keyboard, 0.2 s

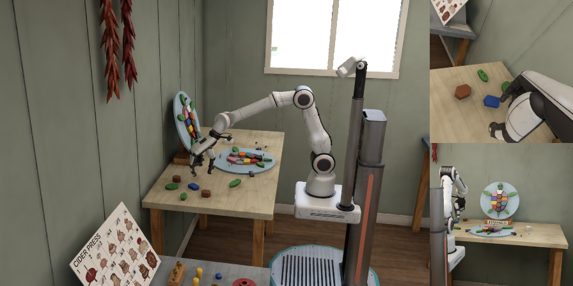R -62 951 2124, 2 100 0, -94 2 -34, 37, tips 22 26 176, 22 107 178, 9 62 105, -14 58 93, -30 56 85. Base. Camera 1032, 0 35 94, 100 -1 0

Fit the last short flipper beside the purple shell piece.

> a26 s46 e4
